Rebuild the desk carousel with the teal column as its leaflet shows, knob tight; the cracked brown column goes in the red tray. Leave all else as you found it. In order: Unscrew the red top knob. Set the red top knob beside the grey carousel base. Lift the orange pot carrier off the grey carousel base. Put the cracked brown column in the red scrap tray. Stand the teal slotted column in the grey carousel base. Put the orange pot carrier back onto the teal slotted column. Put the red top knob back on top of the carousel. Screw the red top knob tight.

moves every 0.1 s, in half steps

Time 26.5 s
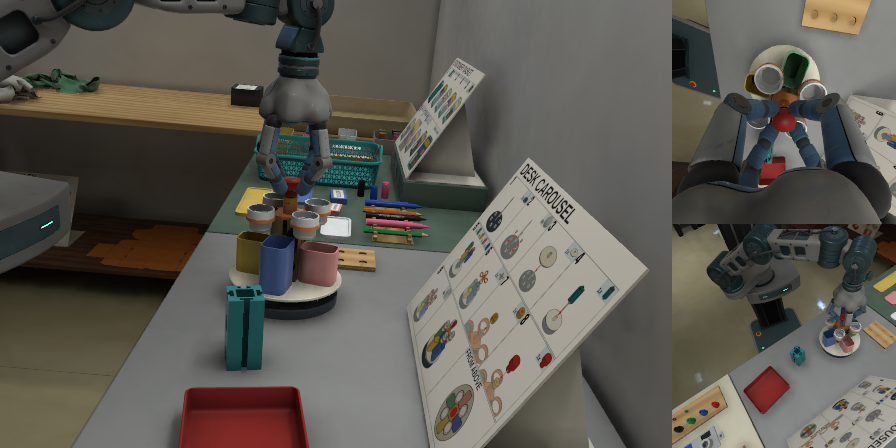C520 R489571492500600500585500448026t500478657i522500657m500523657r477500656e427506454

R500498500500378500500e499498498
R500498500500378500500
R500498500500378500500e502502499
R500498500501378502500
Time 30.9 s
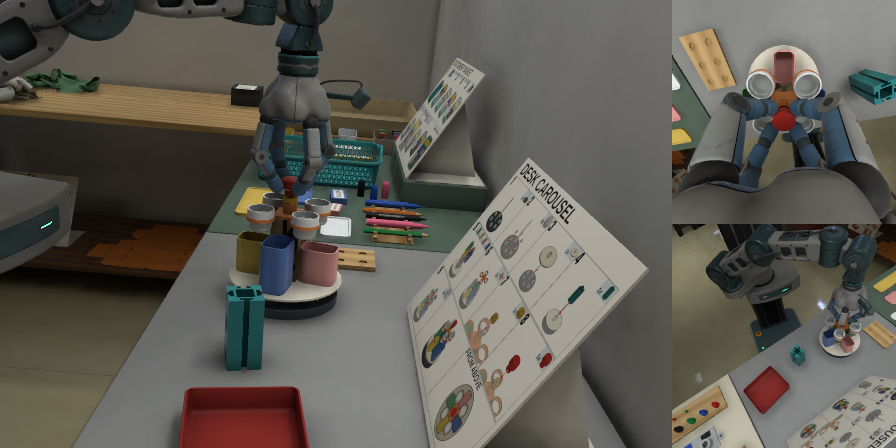C520 R489571492500600500415500448029t500476658i524500658m500524658r476500658e427512455

Rt500507497i489500495m500486494r514500494
R498502501500500500500t500512493i481500490m500478489r522500490
R500500500t500510495i484500492m500482492r518500492
hold
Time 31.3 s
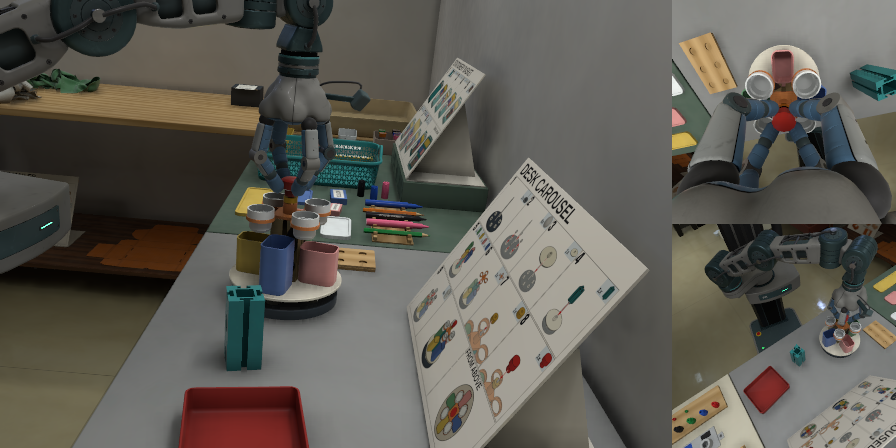C520 R489571492500600500414500449026t500477657i523500657m500522657r478500657e427514455

hold
R500498500500450500500e501506502
R500498500500400500500
R500498500500380500500t500510495i484500492m500482491r518500491
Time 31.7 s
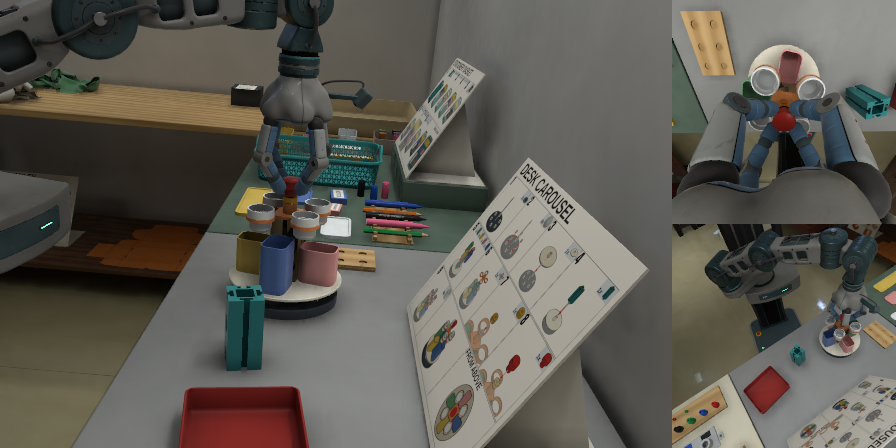C520 R489571492500600500436500423026t500477656i523500657m500522657r478500657e427514455

R500498500500378500500t500512495i481500491m500479490r520500490e503450490
R500498500500376500500t500513494i479500489m500477488r523500489
R500498500502376499500t500514493i478500488m500476487r524500487
R500498500502378499500
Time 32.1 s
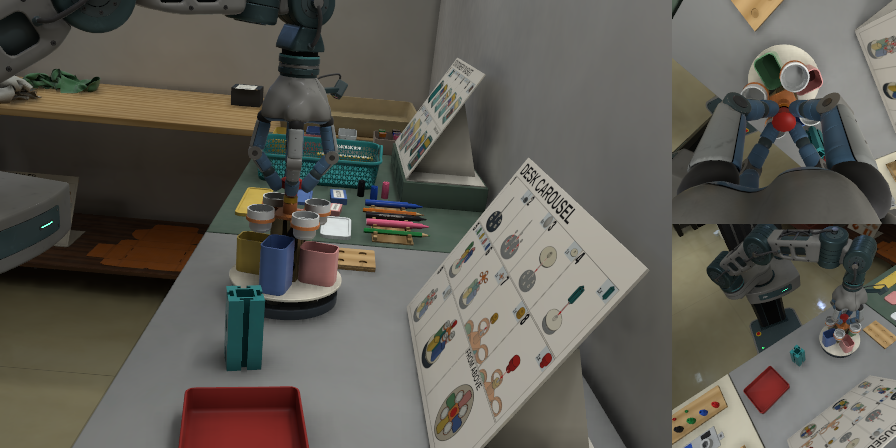C520 R489571492500600500521500402026t500477656i523500657m500522657r478500657e428507454

R500498500500378500500
R500498500500378500500
R500498500500378500500
R500498500500378500500e497502499
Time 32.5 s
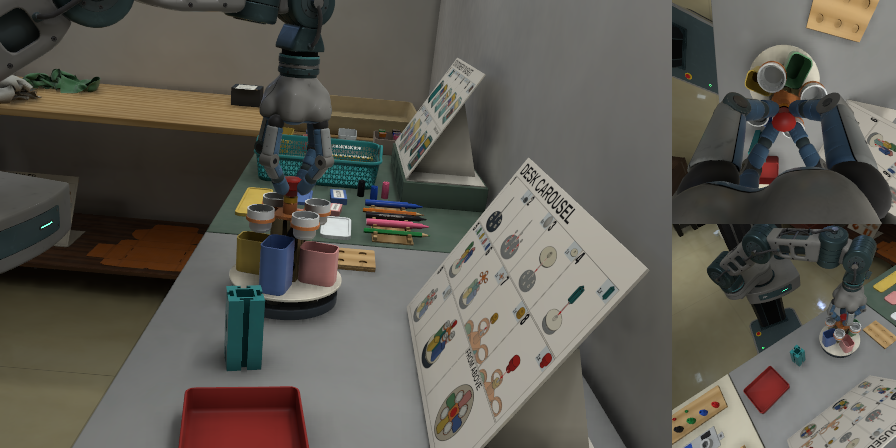C520 R489571492500600500584500446025t500477656i523500657m500522657r478500657e428505454

R498498501500378500500
R498498501500378500500
R500498500500376500500e502504499
R500498500500376500500
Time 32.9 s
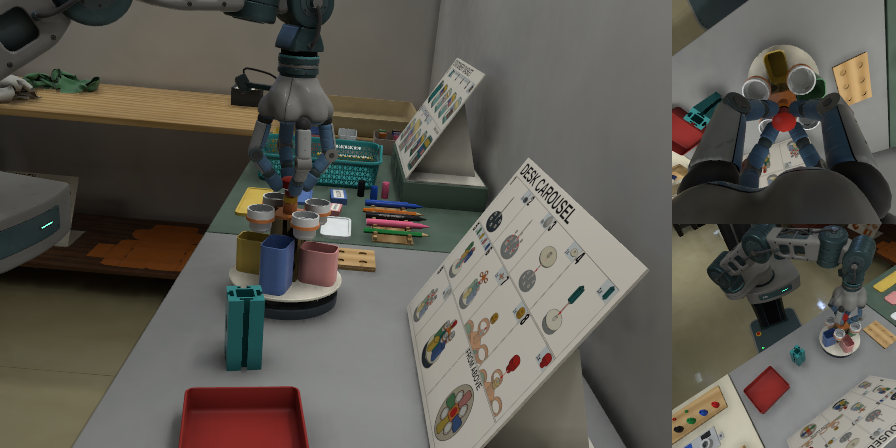C520 R489571492500600500595500532025t500477656i523500657m500522657r478500657e427506453

R498498501500378500500
R498498501498378501500
R498498501498378501500e501500504
R500498500498378501500
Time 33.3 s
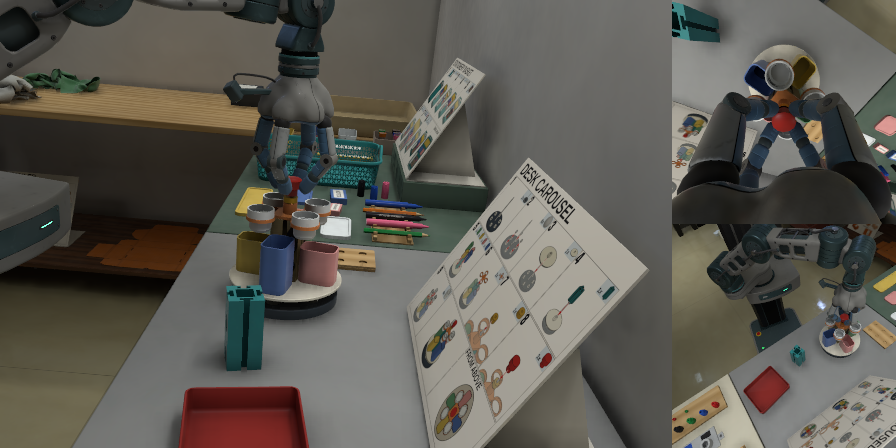C520 R489571492500600500523500597025t500477656i523500657m500522657r478500657e428505453

R500498500500378500500e499500498
R499498498500378500500
R499498498500378500500t500510495i483500491m500482491r518500491
R500498500498378501500t500503499i494500498m500494498r506500498
